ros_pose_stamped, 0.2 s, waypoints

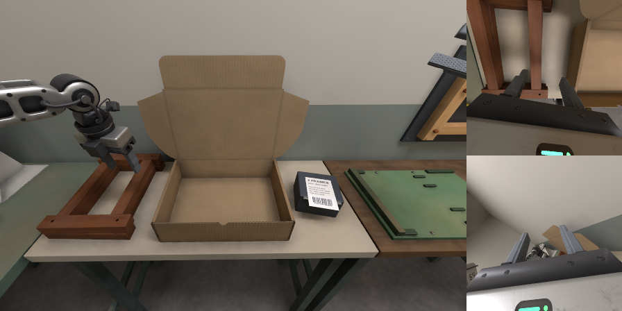R 485 -370 1305, 63 75 21, 65 -37 -66, 61. L 508 296 1023, 14 -2 -99, -19 -98 0, 64. Base. Head 0 37. Camera 127 0 1349, 80 0 -60, 0 -100 0
right_pose: {position: {x: 0.4846, y: -0.3701, z: 1.3050}, orientation: {x: -0.628, y: -0.038, z: -0.537, w: 0.561}}
right_gripper: {position: 0.0610}
left_pose: {position: {x: 0.5083, y: 0.2956, z: 1.0233}, orientation: {x: 0.993, y: -0.093, z: 0.070, w: 0.006}}
left_gripper: {position: 0.0640}
base: {forward: 0.0000, left: 0.0000, turn_left: 0.000}
head: {pan: 0.000, tilt: 0.650}

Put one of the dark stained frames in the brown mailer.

right_pose: {position: {x: 0.5075, y: -0.3436, z: 1.2811}, orientation: {x: -0.636, y: -0.194, z: -0.534, w: 0.522}}
right_gripper: {position: 0.0570}
left_pose: {position: {x: 0.5303, y: 0.3153, z: 0.9883}, orientation: {x: 0.998, y: -0.002, z: 0.070, w: 0.000}}
base: {forward: 0.0003, left: 0.0000, turn_left: 0.000}
